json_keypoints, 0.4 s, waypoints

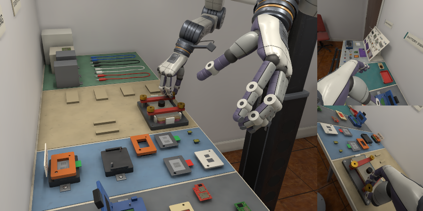R 289 -91 57, 0 0 -100, 92 40 0, 17, tips 14 30 124, 24 61 125, 6 63 125, -10 43 56, -22 42 51. L 447 427 306, 70 -12 -70, -3 -99 13, 96, tips 15 12 123, 21 -106 124, 4 -106 125, -13 -107 122, -28 -104 102. Base. Camera 674 750 480, -33 -83 -46, -93 36 3
{"right": {"points": [289.5, -90.4, 176.8, 272.7, -97.8, 56.8, 306.2, -83.2, 56.8], "thumb": [13.9, 30.4, 124.3], "index": [24.1, 61.1, 125.0], "middle": [6.0, 62.8, 125.0], "ring": [-10.2, 43.0, 55.8], "little": [-22.0, 41.9, 51.1]}, "left": {"points": [362.9, 441.3, 390.3, 445.5, 370.0, 313.8, 449.0, 484.9, 298.4], "thumb": [15.0, 12.0, 123.1], "index": [21.1, -105.6, 124.2], "middle": [4.0, -106.2, 125.3], "ring": [-12.6, -106.9, 121.5], "little": [-28.2, -104.4, 102.2]}, "base": [0.0, 0.0, 0.000]}

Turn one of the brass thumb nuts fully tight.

{"right": {"points": [290.1, -89.7, 176.8, 264.3, -100.9, 56.8, 315.9, -78.9, 56.8], "thumb": [13.4, 20.0, 123.6], "index": [24.1, 71.7, 125.1], "middle": [6.2, 72.6, 125.2], "ring": [-10.2, 41.0, 58.3], "little": [-21.5, 40.4, 54.1]}, "left": {"points": [363.2, 441.7, 390.1, 445.7, 370.3, 313.5, 449.2, 485.3, 298.1]}, "base": [0.0, -0.1, 0.000]}
